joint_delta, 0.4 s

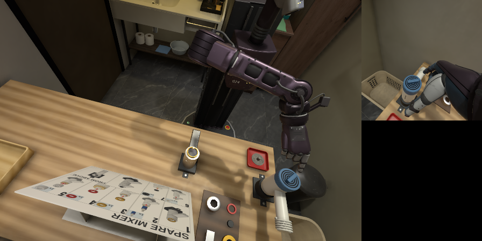R joints 125 20 -107 96 87 -55 92, 537 71 261, 2 40 -92, 100 -3 1, 61, tips 13 -11 103, 13 88 104, 5 37 62, -8 34 55, -18 33 50. Torso joints 554. Base. Camera 763 -305 693, -57 3 -82, -8 99 10

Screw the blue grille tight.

R526608519636457555647499t499501500i500500500m500500499r500500499l500500500 T501 B500500500
